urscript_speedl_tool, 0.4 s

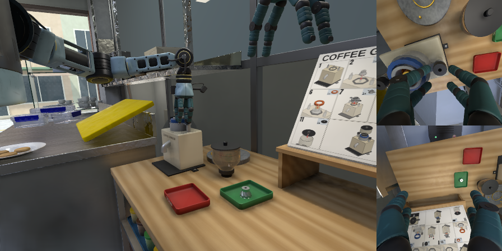R 175 -65 400, 0 100 0, -36 0 93, 112, tips 19 -66 131, 19 66 131, -19 66 131, -19 -66 131. L -27 119 803, -8 100 -2, 23 0 -97, 31, tips 19 24 131, 19 -23 131, -19 -23 131, -19 23 131. Base. Camera 324, -1 18 98, 100 6 0

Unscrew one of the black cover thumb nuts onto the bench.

speedl(in_tool([0.000, 0.000, 0.000, 0.00, 0.00, 0.00]), a=5) # right
rq_move(0) # right
set_thumb([0.000, 0.000, 0.000]) # right
set_index([0.000, 0.000, 0.000]) # right
set_middle([0.000, 0.000, 0.000]) # right
set_ring([0.000, 0.000, 0.000]) # right
speedl(in_tool([0.000, 0.001, 0.000, 0.00, 0.00, -0.05]), a=5) # left
rq_move(206) # left
set_thumb([0.000, -0.013, 0.000]) # left
set_index([0.000, 0.014, 0.000]) # left
set_middle([0.000, 0.009, 0.001]) # left
set_ring([0.000, -0.012, 0.001]) # left
set_base([0.000, 0.000, 0.000])
